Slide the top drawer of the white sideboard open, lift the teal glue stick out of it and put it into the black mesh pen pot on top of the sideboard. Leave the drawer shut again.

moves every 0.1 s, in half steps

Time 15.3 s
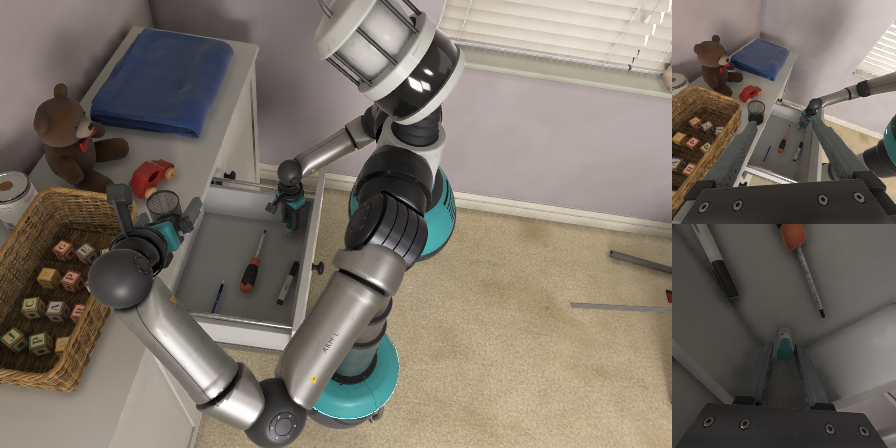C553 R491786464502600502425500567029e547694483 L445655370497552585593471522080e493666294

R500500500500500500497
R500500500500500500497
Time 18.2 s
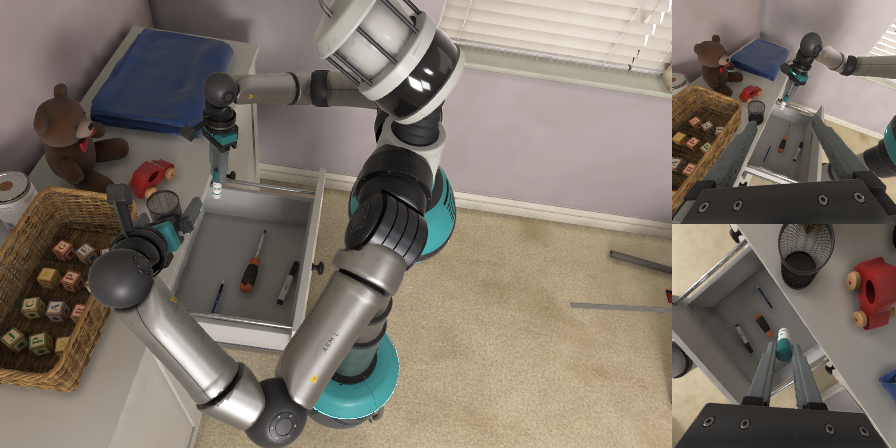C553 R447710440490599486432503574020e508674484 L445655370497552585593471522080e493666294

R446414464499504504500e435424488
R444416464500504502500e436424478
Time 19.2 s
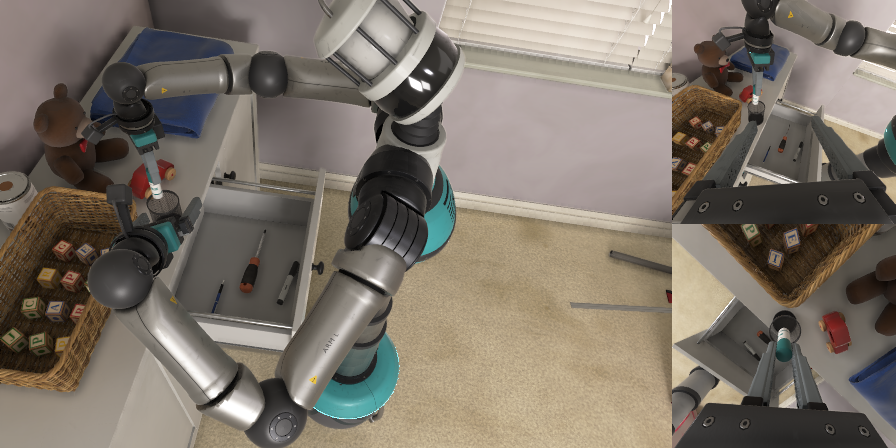C553 R420690419500600500444500583020e479643450 L445655369497552585593471522080e493666294

R498502502
hold
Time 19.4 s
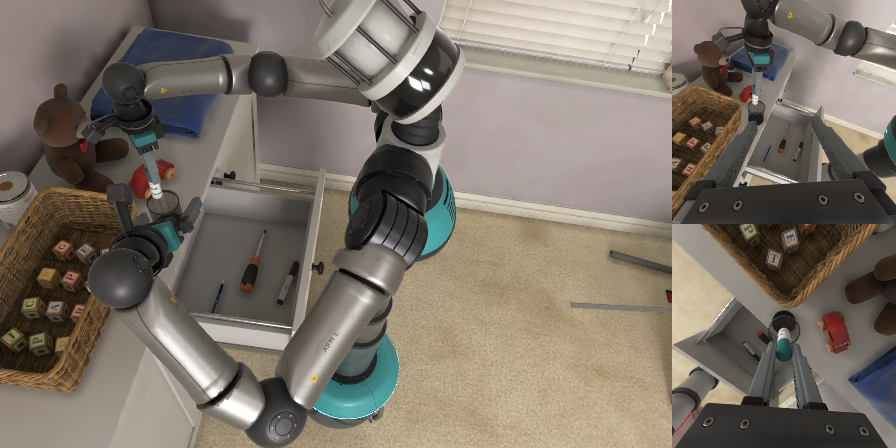C553 R420690419500600500444500583020e478643450 L445655370497553585593471522080e493666294

R500504500
R500520502
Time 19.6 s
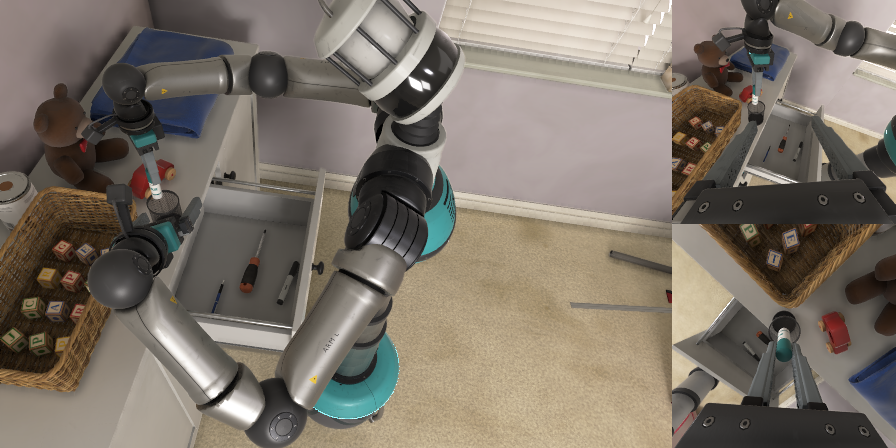C553 R420691419500600500444500583020e479644450 L445655369497552585593471522080e493666294

R499542506
R499558504
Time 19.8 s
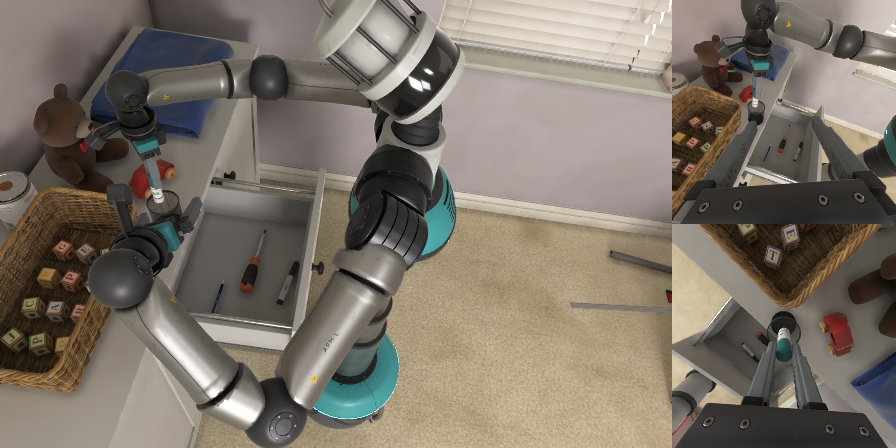C553 R420696420500600500444500583020e479646450 L445655370497552585593471522080e493666294

R500566502
R500566500
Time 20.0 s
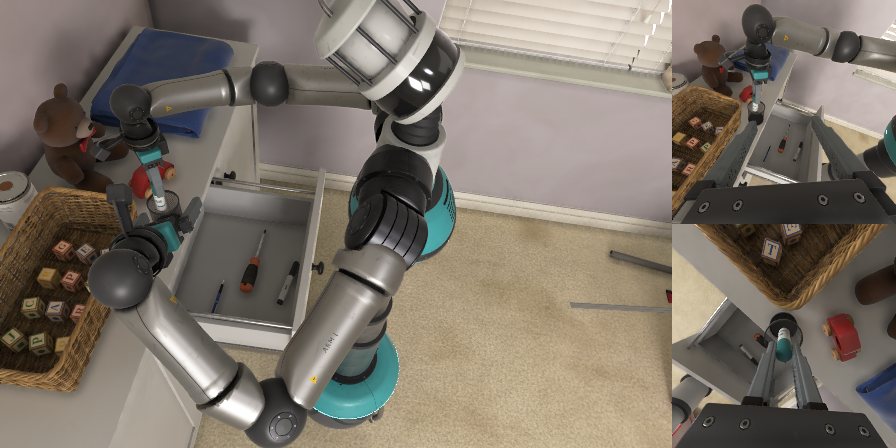C553 R420704420500600500444500583020e479649450 L445655370497552585593471522080e493666294

R500564500
R500560500
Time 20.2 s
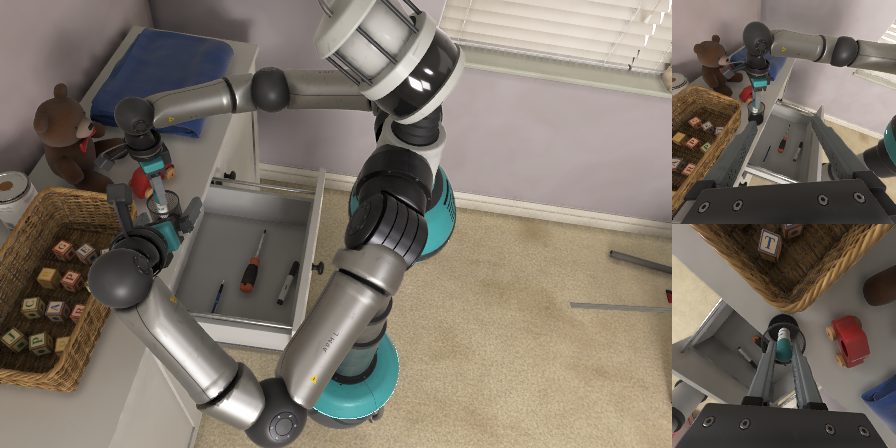C553 R420710420500600500444500583020e480652450 L445655370497552585593471522080e493666294

R500552500
R502540500
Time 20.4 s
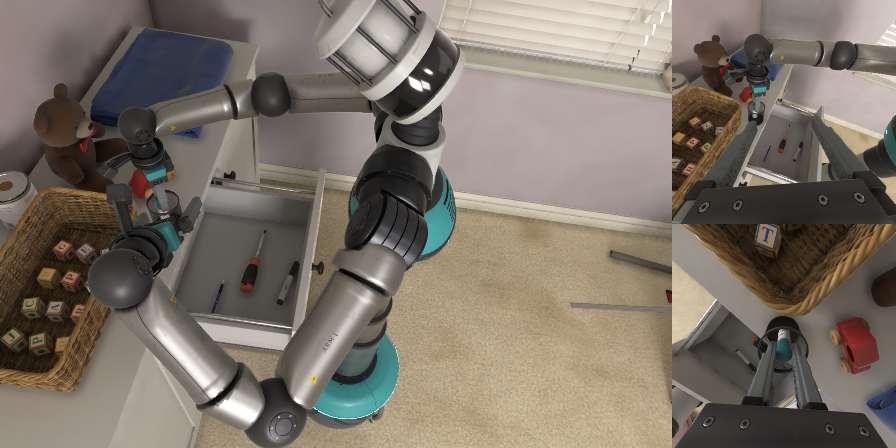C553 R420716420500600500444500583020e480655449 L445655370497552585593471522080e493666294

R502530500
R500524500
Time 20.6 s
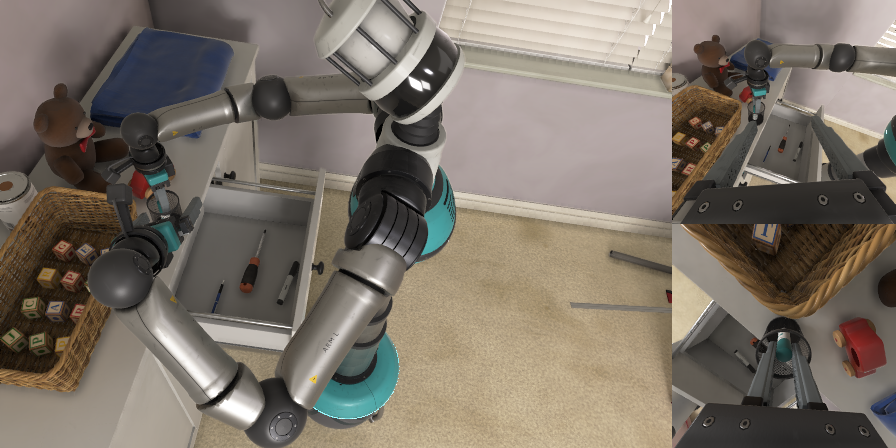C553 R420719420500600500445500583020e481657449 L445655370497552585593471522080e493666294

R500522498
R500514498
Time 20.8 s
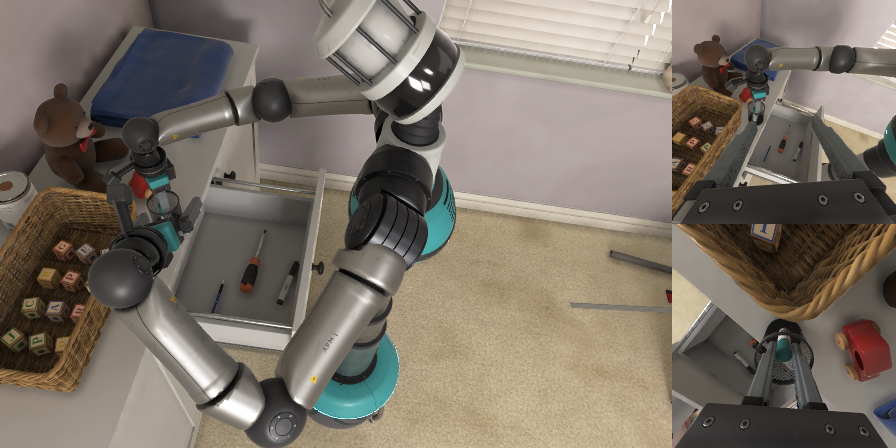C553 R420721420500600500445500583021e481658448 L445655370497552585593471522080e493666294

hold
hold
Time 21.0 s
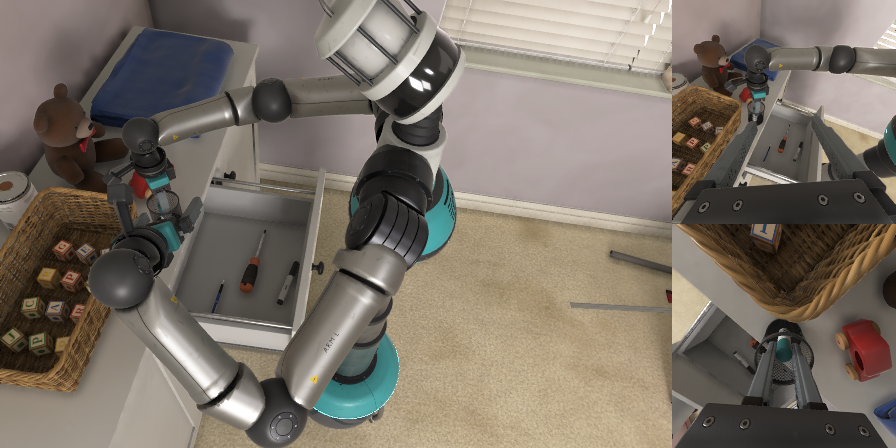C553 R420721420500600500445500583020e481658448 L445655370497552585593471522080e493666294

R500502500500498500506
R500496500
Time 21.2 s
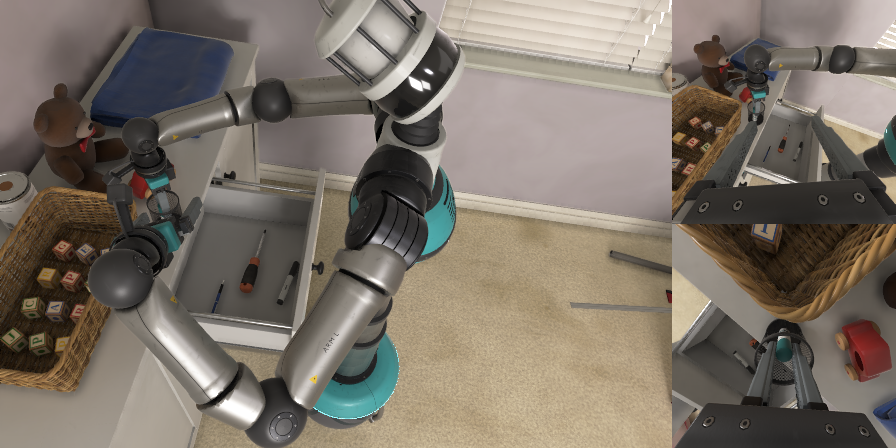C553 R420721420500600500444500583026e481658448 L445655370497552585593471522080e493666294

R500472500500500500500
R498444502
